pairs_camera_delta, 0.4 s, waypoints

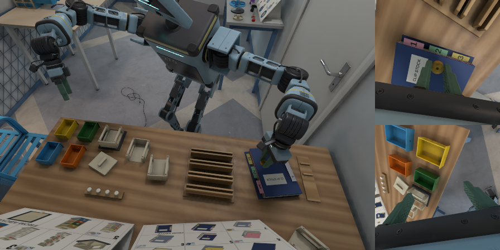R -544 -140 900, 15 87 47, -38 -39 84, 100. L 301 143 775, -14 67 73, -16 -74 65, 23. Base. Camera 1583, 2 -63 -78

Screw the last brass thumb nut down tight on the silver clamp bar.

R: position x=+0 y=+0 z=+0 | L: position x=+94 y=+22 z=-17 rotation rx=+4.8 ry=-16.5 rz=-26.0 grip=-23 | base forward=+0 left=+0 turn_left=+0.0
